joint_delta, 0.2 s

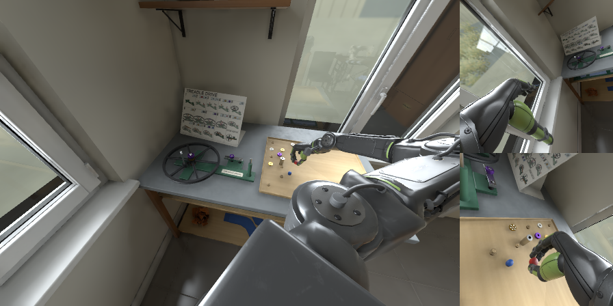R joints 84 121 -114 89 108 -25 -23, 191 -691 70, -1 -2 -100, 93 -38 0, 11, tips 16 33 125, 24 58 125, 6 59 126, -10 41 57, -22 41 51. L joints 115 85 -30 130 -54 102 -142, 203 270 500, 24 -11 -97, -86 43 -26, 96, tips 15 12 123, 21 -106 124, 4 -106 125, -13 -107 122, -28 -104 102. Torso joints 402. Base. Head -48 42. Camera 74 -63 618, 50 -55 -67, -74 -67 0

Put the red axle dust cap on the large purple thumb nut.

R438503582547462480571489t501511497i499496499m500493497r499501500l500501499 L499500499500499499500500
